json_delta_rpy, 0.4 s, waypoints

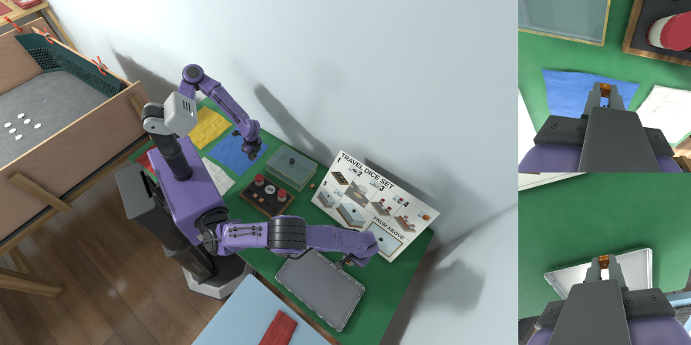R 465 -493 92, 0 0 -100, 28 -96 0, 18. L 382 146 84, -1 1 -100, -93 -36 0, 18. Base. Camera 76 -567 1146, 23 49 -84, 87 -48 -4

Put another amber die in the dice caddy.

{"right": {"position": {"x": -46.1, "y": 111.3, "z": -1.6}, "rotation": {"roll": 0.3, "pitch": 0.2, "yaw": 2.9}, "grip": 0.14}, "left": {"position": {"x": -94.5, "y": -73.8, "z": -6.9}, "rotation": {"roll": 0.0, "pitch": 0.3, "yaw": -0.1}, "grip": 0.13}}
